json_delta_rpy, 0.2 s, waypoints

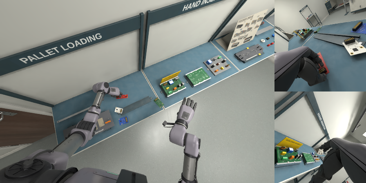R 418 -251 267, 50 -33 -80, 83 -10 56, 96, tips 15 -12 123, 26 105 124, 5 106 125, -16 106 122, -40 102 103. L 462 262 21, 0 0 -100, -32 95 0, 23, tips 15 -27 124, 22 -65 125, 5 -66 125, -11 -40 66, -27 -38 60. Base. Camera 215 12 913, 35 8 -93, 22 -98 0

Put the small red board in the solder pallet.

{"right": {"position": {"x": 0.0, "y": 0.1, "z": -0.1}}, "left": {"position": {"x": 0.0, "y": 0.0, "z": -5.0}, "rotation": {"roll": 0.0, "pitch": -0.1, "yaw": 0.0}, "grip": 0.16, "thumb": {"thumb_x": 0.0, "thumb_y": -4.0, "thumb_z": 0.0}, "index": {"index_x": 0.0, "index_y": 5.0, "index_z": 0.0}, "middle": {"middle_x": 0.0, "middle_y": 4.0, "middle_z": 0.0}, "ring": {"ring_x": 0.1, "ring_y": 0.0, "ring_z": -0.3}, "little": {"little_x": 0.0, "little_y": 0.0, "little_z": 0.1}}}
